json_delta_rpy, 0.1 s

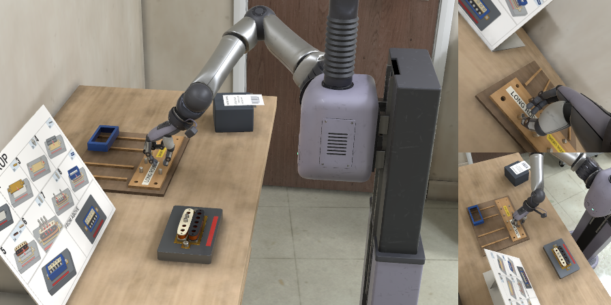R 472 -116 901, 0 0 -100, 100 -2 0, 14, tips 13 26 105, 20 53 106, 5 53 105, -9 34 55. Base. Camera 120 1548 1809, 9 -88 -46, -99 -11 1

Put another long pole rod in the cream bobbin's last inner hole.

{}
